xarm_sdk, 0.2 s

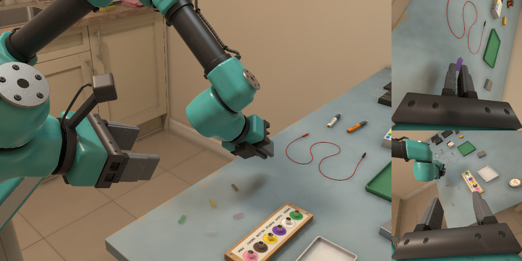R 534 -251 268, 67 62 -40, 61 -77 -18, 57. L 734 90 84, 65 40 -65, 76 -29 58, 8. Camera 682 -708 559, -12 87 -48, 99 14 0
right.set_servo_cartesian([534.4, -250.9, 267.7, -155.2, -64.1, 15.6])
right.set_gripper_position(518)
left.set_servo_cartesian([733.6, 90.5, 84.5, 138.4, -29.9, 92.8])
left.set_gripper_position(72)

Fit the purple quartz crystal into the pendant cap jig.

right.set_servo_cartesian([563.3, -217.2, 264.4, -149.2, -62.1, 21.2])
right.set_gripper_position(270)
left.set_servo_cartesian([731.2, 80.7, 89.8, 136.3, -37.3, 83.4])
left.set_gripper_position(50)
